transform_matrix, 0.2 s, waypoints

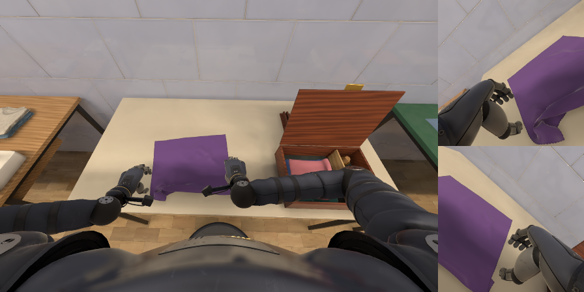R 373 -41 98, 16 2 -99, 98 7 16, 54, tips 15 12 125, 21 81 126, 4 82 125, -13 82 122, -28 84 109. L 342 294 97, 21 -1 -98, -98 -6 -21, 53, tips 15 -13 124, 21 -81 125, 4 -81 125, -13 -81 122, -28 -84 109. Base. Head 0 57. Camera 120 0 708, 54 0 -84, 0 -100 0
right matrix: -0.072 0.984 0.164 0.373 0.997 0.070 0.022 -0.041 0.010 0.165 -0.986 0.098; gripper: 0.054; thumb: 0.015 0.012 0.125; index: 0.021 0.081 0.126; middle: 0.004 0.082 0.125; ring: -0.013 0.082 0.122; little: -0.028 0.084 0.109
left matrix: 0.059 -0.977 0.207 0.342 -0.998 -0.063 -0.011 0.294 0.024 -0.206 -0.978 0.097; gripper: 0.053; thumb: 0.015 -0.013 0.124; index: 0.021 -0.081 0.125; middle: 0.004 -0.081 0.125; ring: -0.013 -0.081 0.122; little: -0.028 -0.084 0.109
base: 0.000 0.000 0.000
head: -0.001 0.999

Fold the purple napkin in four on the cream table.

right matrix: -0.097 0.992 0.082 0.408 0.995 0.096 0.011 -0.029 0.003 0.083 -0.997 0.092; gripper: 0.059; thumb: 0.015 0.009 0.125; index: 0.021 0.084 0.126; middle: 0.004 0.084 0.125; ring: -0.013 0.085 0.122; little: -0.028 0.086 0.109
left matrix: 0.087 -0.991 0.104 0.372 -0.996 -0.087 0.006 0.294 0.003 -0.105 -0.995 0.094; gripper: 0.058; thumb: 0.015 -0.010 0.124; index: 0.021 -0.083 0.125; middle: 0.004 -0.083 0.125; ring: -0.013 -0.083 0.122; little: -0.028 -0.086 0.109
